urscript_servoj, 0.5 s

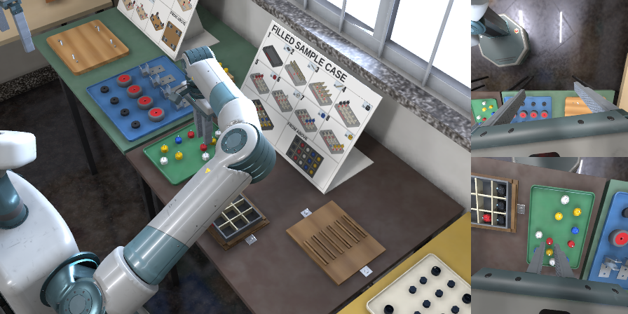R joints 118 10 -104 84 -62 85 -102, 600 28 54, 1 0 -100, 14 99 0, 24. L joints 14 136 6 98 138 -102 10, 352 505 276, 0 0 -100, 0 100 0, 128. Torso joints 379. Base. Camera -54 -776 1093, 47 49 -74, 71 -70 -1
servoj([2.0596, 0.1692, -1.8129, 1.4666, -1.0809, 1.4781, -1.7838]) # right
rq_move(208) # right
servoj([0.2466, 2.3667, 0.1008, 1.7077, 2.4134, -1.7855, 0.1717]) # left
rq_move(0) # left
set_torso([0.379])
set_base([0.000, 0.000, 0.0000])

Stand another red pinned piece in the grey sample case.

servoj([2.0387, 0.1743, -1.8218, 1.4926, -1.1035, 1.4524, -1.7670]) # right
set_base([0.000, 0.000, 0.0004])
